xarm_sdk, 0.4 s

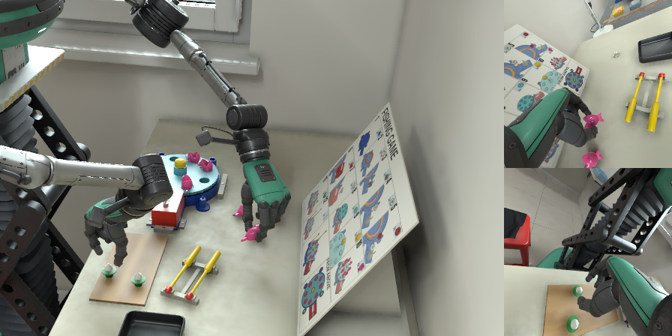R 253 -182 835, 0 1 -100, -89 46 0, 20, tips 15 23 124, 16 71 125, 6 43 74, -10 40 66, -21 39 60. L 504 -66 839, -7 -10 -99, -63 77 -3, 11, tips 15 -28 124, 15 -63 124, 7 -44 66, -10 -41 59, -21 -40 53. Base. Camera 597 -1025 1549, -9 86 -51, 99 14 5
right.set_servo_cartesian([253.1, -182.2, 834.8, -180.0, 0.6, -117.6])
right.set_gripper_position(174)
right.move_thumb(14.9, 22.5, 124.0)
right.move_index(15.5, 70.9, 124.9)
right.move_middle(6.2, 43.5, 74.4)
right.move_ring(-9.9, 40.3, 66.4)
right.move_little(-21.0, 39.2, 59.6)
left.set_servo_cartesian([504.0, -65.5, 839.4, -178.0, -6.9, -140.9])
left.set_gripper_position(96)
left.move_thumb(15.2, -27.7, 123.9)
left.move_index(15.4, -63.2, 124.2)
left.move_middle(6.6, -43.8, 66.4)
left.move_ring(-9.6, -40.6, 58.7)
left.move_little(-21.2, -39.9, 53.5)
base.move(0.0, 0.0, 0.0)

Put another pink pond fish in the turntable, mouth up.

right.set_servo_cartesian([252.8, -181.7, 835.3, -179.9, 0.6, -117.6])
right.move_thumb(15.0, 22.4, 124.0)
right.move_middle(6.2, 43.5, 74.5)
right.move_ring(-9.9, 40.3, 66.5)
right.move_little(-21.5, 38.7, 58.9)
left.set_servo_cartesian([416.2, -1.2, 869.4, -173.8, 6.9, -163.6])
left.set_gripper_position(0)
left.move_thumb(15.7, -38.1, 121.7)
left.move_index(16.3, -55.9, 122.2)
left.move_middle(6.7, -44.8, 62.7)
left.move_ring(-10.5, -42.4, 56.2)
left.move_little(-21.1, -40.7, 52.2)
base.move(-0.1, 0.0, 0.0)
